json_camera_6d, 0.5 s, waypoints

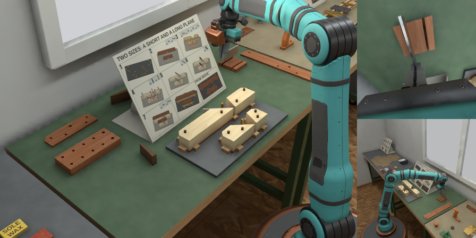R 178 -256 1714, -11 87 48, 73 40 -55, 4. Base. Camera 1730, -1 -80 -60
{"arm": {"position": [0.178, -0.256, 1.714], "rotation": [0.672, -0.295, 0.679, 0.732, 0.399, -0.551], "gripper": 0.004}, "base": [0.000, 0.000, 0.000]}

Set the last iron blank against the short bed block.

{"arm": {"position": [0.216, -0.234, 1.603], "rotation": [0.861, -0.154, 0.486, 0.489, 0.514, -0.704], "gripper": 0.000}, "base": [0.000, 0.000, 0.000]}
